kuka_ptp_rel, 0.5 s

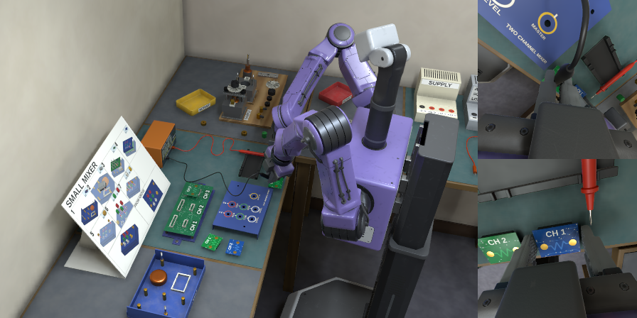R joints 133 42 51 136 -51 -75 92, 339 -128 14, 0 0 -100, 13 -99 0, 63. L joints 169 9 46 138 -30 -26 128, 333 7 80, 27 -25 -93, 68 -63 37, 10. Torso joints 603. Base. Camera -6 1286 1246, 25 -73 -64, -94 -35 3

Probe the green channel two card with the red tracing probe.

R: PTP_REL {A1 3.60, A2 0.51, A3 3.31, A4 -5.96, A5 16.15, A6 -10.17, A7 -4.65}
R: GRIP(59.5)
L: PTP_REL {A1 -0.02, A2 0.08, A3 0.00, A4 -0.06, A5 0.08, A6 -0.14, A7 -0.06}
L: GRIP(0.5)
